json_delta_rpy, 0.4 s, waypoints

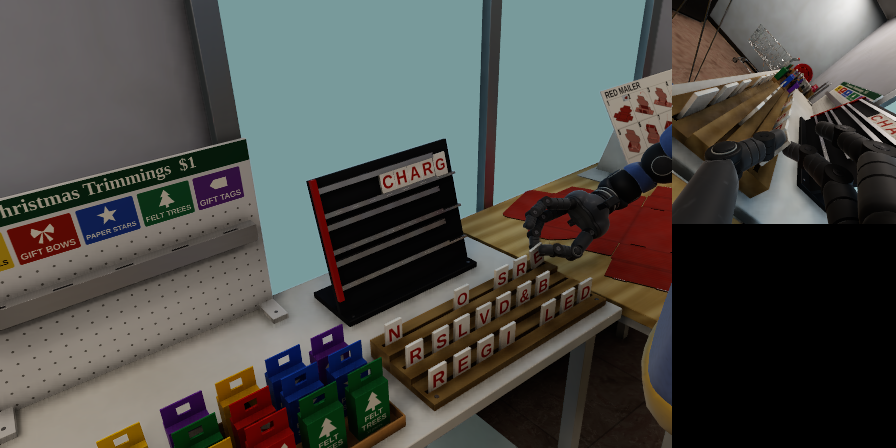R 534 -444 75, 18 96 -21, 72 2 70, 16, tips 0 -9 176, 15 50 178, -15 8 177. Camera 78 490 627, 69 -58 -43, -67 -74 -9

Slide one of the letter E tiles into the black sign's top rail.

{"arm": {"position": {"x": 0.2, "y": -0.5, "z": -4.9}, "rotation": {"roll": -0.2, "pitch": 0.5, "yaw": 0.0}, "grip": 0.01, "thumb": {"thumb_x": 0.0, "thumb_y": 10.5, "thumb_z": -4.8}, "index": {"index_x": 0.0, "index_y": 0.3, "index_z": 0.0}, "middle": {"middle_x": 0.0, "middle_y": -15.8, "middle_z": -7.8}}}
